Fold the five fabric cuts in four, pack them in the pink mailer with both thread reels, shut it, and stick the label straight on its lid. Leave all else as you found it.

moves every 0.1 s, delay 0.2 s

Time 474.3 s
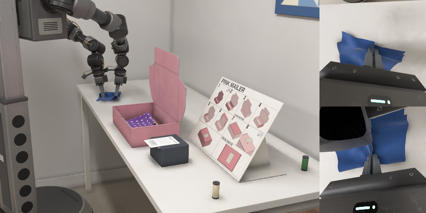C517 R439655818482598499491500600003e448548770 L421655817517599501491500600003e365561852

hold
hold
L499504501
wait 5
L499503501
hold
hold
L499504501
hold
hold
hold
hold
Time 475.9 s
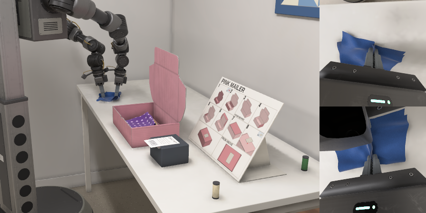C517 R439655818482598499491500600003e448548770 L421655817518598501491500600003e365561852

R501504499
L499503501
R501503499
L500504501
hold
hold
L499503501
hold
R500504499
L499504501
R501503499
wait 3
L499503501
hold
hold
L499504501
hold
hold
R501504500
hold
hold
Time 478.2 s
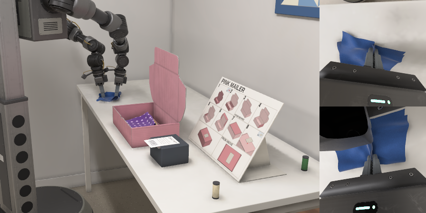C517 R439655818482598499491500600003e449548770 L421655817518598501491500600003e365561852

R501503500
hold
hold
hold
L499503501
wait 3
R501501499 L499501501
R500498499500499499500 L500499501
R501494500 L500494501
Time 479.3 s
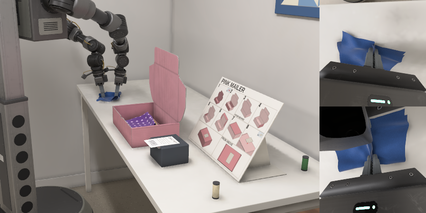C517 R439655818482598498491500600003e449548770 L420655817518598501491500600003e365561852

R500489500500500500495 L500489500
R500486500 L500486500
R500485500 L500486500
R500485500 L500486500500500501500
R500487499500500500500 L500487500
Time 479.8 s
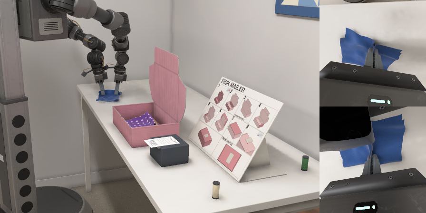C517 R439649818483598499491500600002e452544769 L421649817518598502491500600003e365559854

R500490500 L500490500500501501500
R500493500 L500493500
hold
hold
L500500500
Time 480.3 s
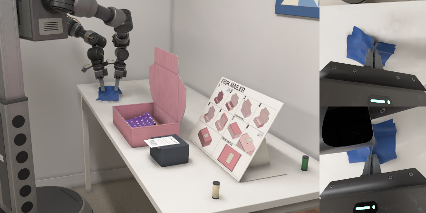C517 R439645818483599499491500600002e455541768 L421645817516599501492500600003e366556854

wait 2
R499498500500501500500 L500499500
R499496500 L500497500
R500494500500501499500 L500493499500500499500
R500491499 L500491499
R500487499500501500500 L500488499
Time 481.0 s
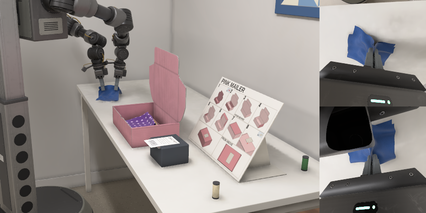C517 R439643818483599499492500600002e456540768 L421643817517599501492500600003e366556855

R501484499 L500485499500501500500
R501482498 L501481499
R501479497 L501479498e506485504
R501478496 L501478496e510479503
R501477495 L501477495e513473503
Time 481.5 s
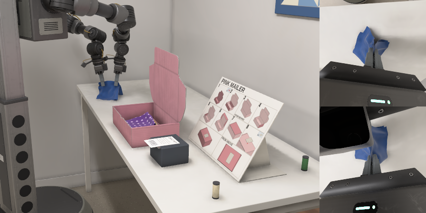C517 R439636818483599499493500600002e460535767 L421636816517598501493500600003e367551857

R502477493500501501500 L502477493500501500500e514472501
R503478489500502501500 L503478491500502500500e515472499
R505479486500503500500 L505479487500503500500e515477495
R506480482500504500500 L506480485500504500500e516478492
R507480479499505500500 L507480482500505500500e518474490
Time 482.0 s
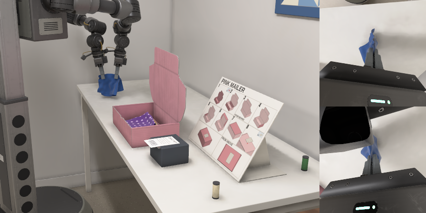C517 R441624813483599500496500600002e467528762 L423624812518598501495500600003e374538857

R507482477499505500500 L507481480500505501500
R508483476500505500500 L509483479500505501500
R508485475500505501500 L509485479500505500500
R508487476500505501500 L509487480500505500500e515485485
R508488477500504500500 L509488479500505500500e516479484
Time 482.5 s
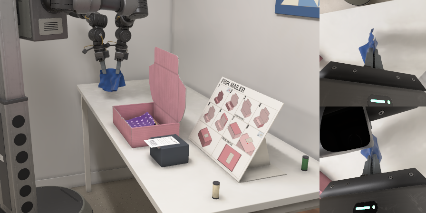C517 R445615801483599501505500600002e477522750 L427615802517598500504500600003e382529851

R508490477500504500500 L508490480500504500500e514482485
R509491477499504500500 L508490480500504500500
R509492477499504500500e511491479 L508491479499504500500
R509491477500503500500 L509491478499504500500
R509492476500503500500 L509492477500503500500
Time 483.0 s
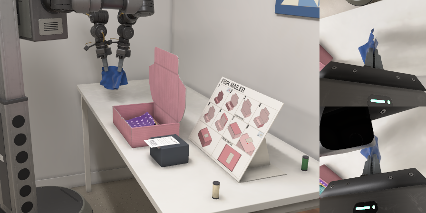C517 R449610789483599502512500599002e484519739 L431610792517599498511500599003e389522842

R508493475500503501500 L510493477500503500500
R509494476500503501500 L510494478500503499500
R509496478500503500500 L509496480500503499500
R507497481499503500500 L507497482
R506498484 L506498485500502500500
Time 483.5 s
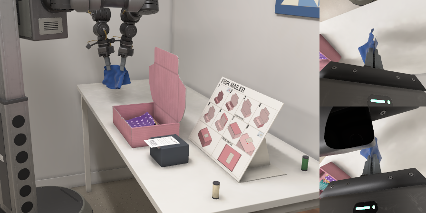C517 R453607778483598503516499599002e489516726 L435607781518598497516500599003e394521833

R505498487500502500500 L505498488500502500500
R504499489 L504499490
R502499493 L503499493500501500500
R501500496 L502500496
R501500498 L501500499
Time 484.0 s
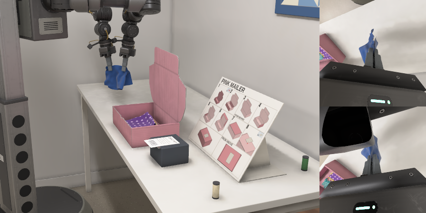C517 R455607772483598504519500598002e491516719 L438607775517598497518500598003e397520827

hold
hold
hold
hold
hold
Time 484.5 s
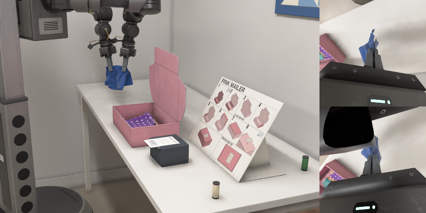C517 R456607772483599503519500598002e491516718 L438607775517598497519500598003e397520827

hold
hold
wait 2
B500500498
B500500492
B500500483
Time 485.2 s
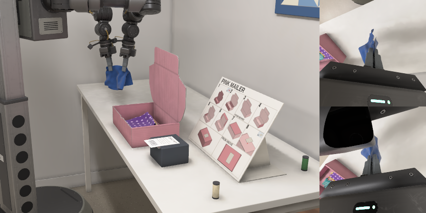C517 R456607771483599504519500598002e491516718 L438607775517598497519500598003e397520827

B500500473
L500499498 B500500464
R500500498500501500500 B500500456
L500500498 B500500449
L500500499 B500500442
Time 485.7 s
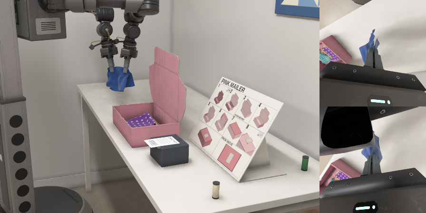C517 R459607759484599505530500595002e488516701 L442607764517598495529500596003e407520820

B500500435
B500500431
R500500499 B500500426
B500500422
B500500420
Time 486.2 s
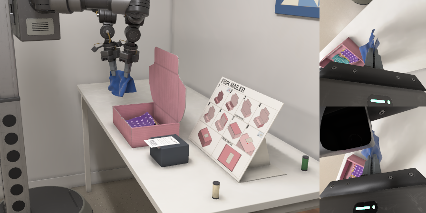C517 R462607725486599510555500583002e476516666 L447607735515598491555500584003e427520801

R499499500 B500500418
B500500418
B500500419
L499500500500501500500 B500500421
B500500424
